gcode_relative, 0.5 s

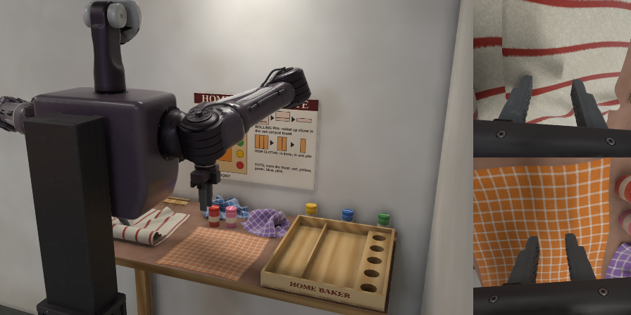R 370 -86 131, 0 0 -100, 100 -1 0, 28. L 395 219 28, 51 0 -86, 86 -2 51, 42. Base. Camera -828 -661 672, 89 35 -28, 37 -93 0

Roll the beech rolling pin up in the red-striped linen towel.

T1 G91 G1 X0.3 Y0.3 Z-0.1
T2 G91 G1 X8.9 Y0.2 Z0.4 A0.3 B14.4 C0.0 S31.6
